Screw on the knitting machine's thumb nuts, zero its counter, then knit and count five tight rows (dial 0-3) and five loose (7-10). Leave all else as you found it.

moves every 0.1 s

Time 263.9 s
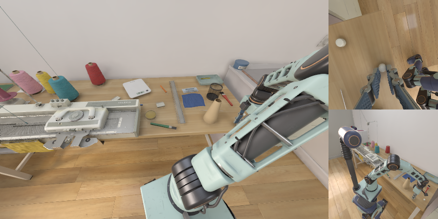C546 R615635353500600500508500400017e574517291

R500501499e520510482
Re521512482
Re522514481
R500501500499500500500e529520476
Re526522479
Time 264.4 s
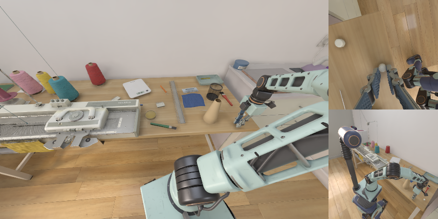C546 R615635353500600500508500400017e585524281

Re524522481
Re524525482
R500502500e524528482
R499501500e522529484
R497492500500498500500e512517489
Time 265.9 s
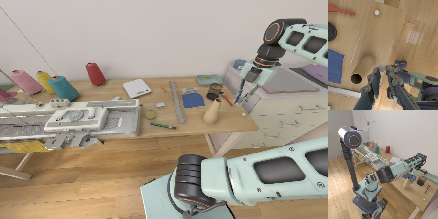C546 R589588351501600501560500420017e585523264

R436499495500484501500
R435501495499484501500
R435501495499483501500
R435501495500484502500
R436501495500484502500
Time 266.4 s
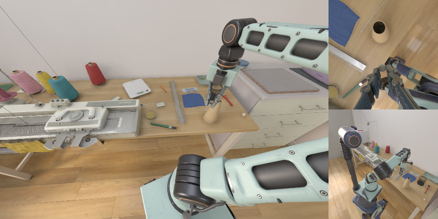C546 R554588348501600501581500442017e580519263

R436501495499484501500
R434501495499484501500
R435500495500484501500e488492522
R435500495500483502500e489493528
R434501495500483502500
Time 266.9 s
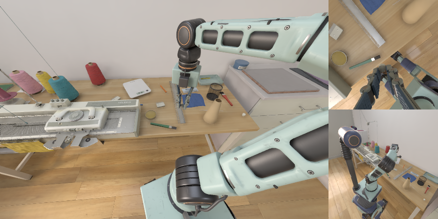C546 R519588344501600500595499470017e574515275

R435501495500484501500
R434500495500484501500e468487528
R435500495500484501500e463486524
R435502495500485502500e458486521
R435503496500486502500e454486517
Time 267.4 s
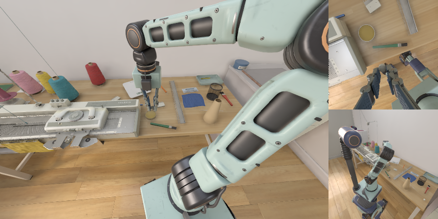C546 R484589341501600500600499499017e556507289

R440505496500487501500e453488513
R444506496501489501500e454491509
R449506497501491502500e459495508
R454507498501493502500e468500515
R458508499500494502500e478506527
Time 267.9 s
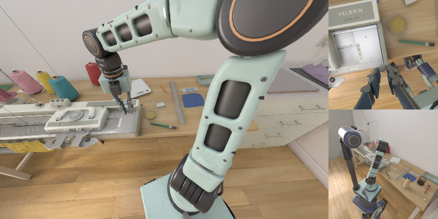C546 R456592339501600500598499518017e532503295

R457508499500494501500e479511534
R451510497501493501500
R448511496501493501500
R453510497500494501500
R461508498500495501500
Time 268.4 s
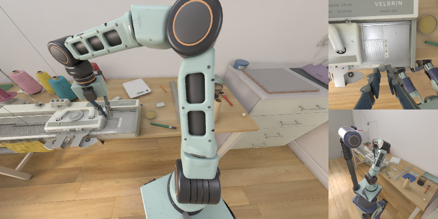C546 R431598337501600500596499529017e516511314

R473506498501496501500
R483503499501497501500
R492501500
R498501500500500501500
R501500500
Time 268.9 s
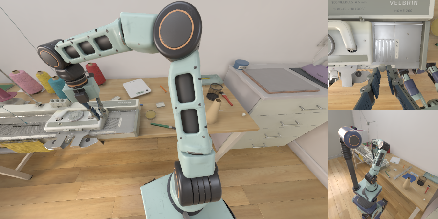C546 R424599336500600501594500533017e509515318

hold
R498500499
R490502497
R479504494
R465507489
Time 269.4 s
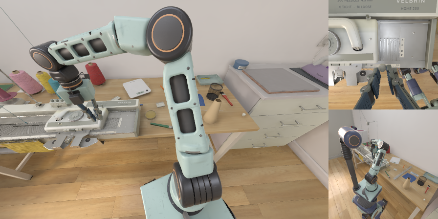C546 R418601334500600500595500533017e505516319

R456509486
R454510486
R459512488
R472518491
R485523495
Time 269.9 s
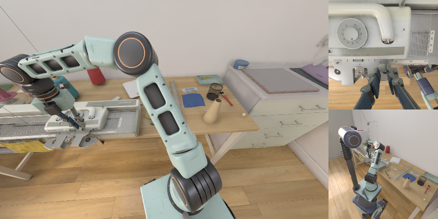C546 R399607328501600500594499533017e485526322

R495521499
R499515500
R500508500
R500504500
hold
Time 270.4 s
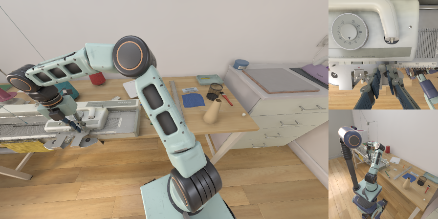C546 R397615327500600501594500533017e484529323

hold
R501500499
R501502500
R501503500
R501504500
R501503499
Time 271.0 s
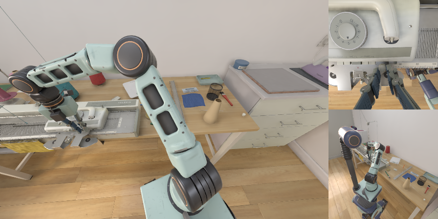C546 R398616327500600501594500533017e484529323

R501502499
R500502500
R500503500499501501500
R500503500
R500503500500500500500
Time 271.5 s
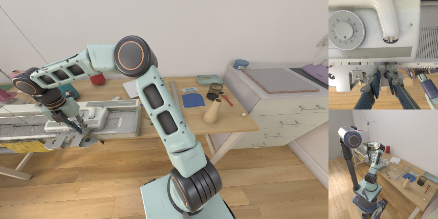C546 R398617327499600500595501532017e484529324

R499503500
R500503500
hold
R500500500
hold
hold
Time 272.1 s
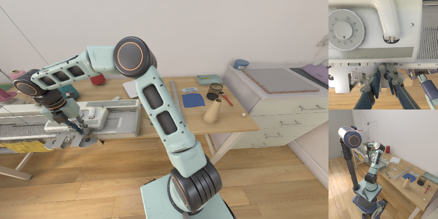C546 R398618327500600500595500532017e484529324

R500500500500503500500
R500501500500506500500
R500502500500509500500
R500503500500511500500e500501501
R500503500500513500500
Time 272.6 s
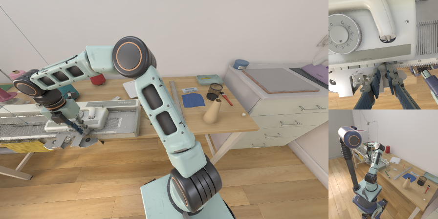C546 R397618327500600500598500522017e483529323

R500502500500513500510
R500502500500509500509
hold
hold
R500500498
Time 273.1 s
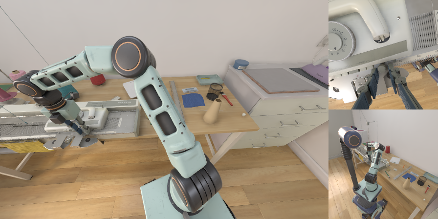C546 R397619327500600500600500507026e483529323

R500500491
R500500486
R500500489
R501500495500500500474
R504501500
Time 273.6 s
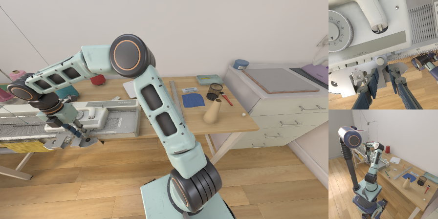C546 R398619322500600500600500507025e483527321

R506501502
R507500502
R507499502
R504500504
R500500506
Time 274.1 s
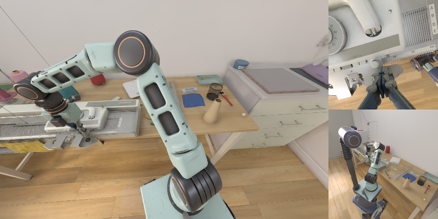C546 R401619324500600500600500507000e486526321

R493500503
R487500501
R484501501
R486501500
R491500499
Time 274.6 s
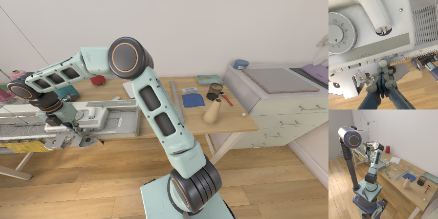C546 R396619324500600500600500507000e481529322

R498500497
R512500498
R522500500
R517500503
R505500505
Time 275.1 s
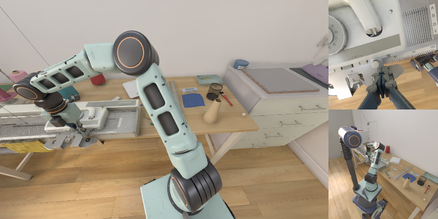C546 R400619324499600501600500507000e486526321

R493500503
R487500501
R484500501
R485500501
R491500499
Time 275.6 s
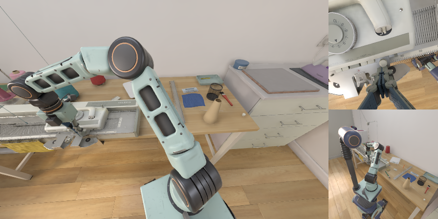C546 R395619324500600500600500507000e481529321

R498500497
R512500498
R522500500
R517500503
R504500505
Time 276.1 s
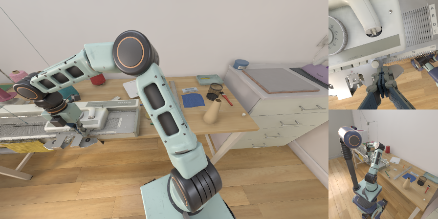C546 R400619324499600501600501507000e486525321

R493500503
R488500501
R484500501
R485500500
R490500498
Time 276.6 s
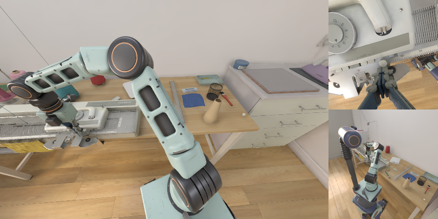C546 R395619324500600500600500508000e481529321

R496500497
R500500497
hold
hold
hold
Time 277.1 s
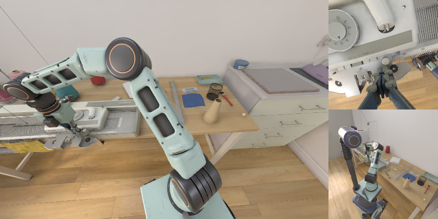C546 R394619323500600500600500507000e480529320

R512500501e512496504
R523501502
R517500504
R505500504
R493500503
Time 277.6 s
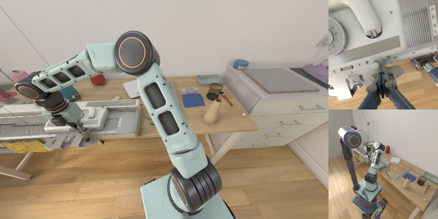C546 R400619324500600500600500507000e486526322

R488500501
R484500501
R485500500
R490500499
R499500497
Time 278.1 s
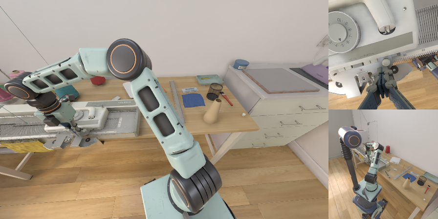C546 R394619324500600500600500507000e480530321

R513500497
R522500500
R516500504
R504500505
R493500503
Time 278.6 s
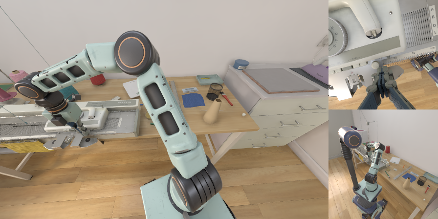C546 R401619324500600500600500507000e486526322

R487500501
R484500501
R485500500
R491500498
R496500497
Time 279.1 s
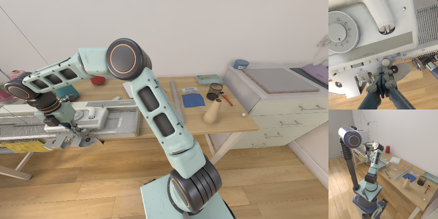C546 R394619323500600500600500507000e480529321

R500500497
hold
hold
hold
R512500501
R523500502
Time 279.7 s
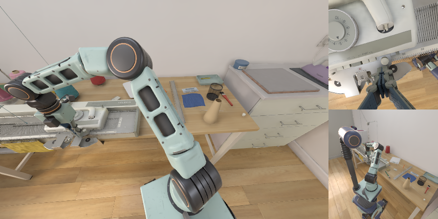C546 R397619323500600500600500507000e482528321

R518499504
R504500504
R493501503
R488500501
R484501501
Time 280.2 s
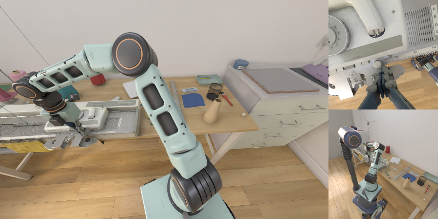C546 R398619324500600500600500508000e484527322

R484501500
R490500498
R496500497
R500500497
hold
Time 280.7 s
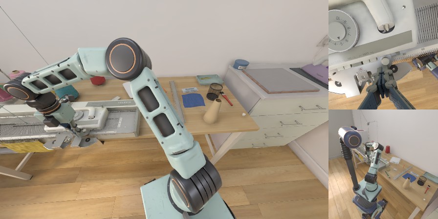C546 R394619323500600500600500507000e480529321

hold
hold
R512500501
R522500502
R518499504
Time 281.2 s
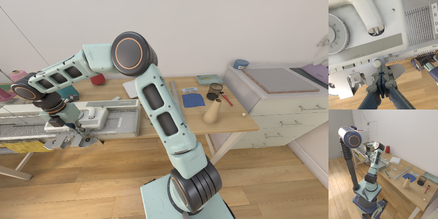C546 R400619324500600501600500507000e484526321

R504500505
R494501503
R488500501
R483500501
R484500500
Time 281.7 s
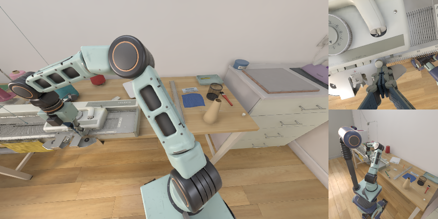C546 R396619324501600500600499507000e482528321

R488500498500500501500
R494500497
R498500497
R498500497
hold
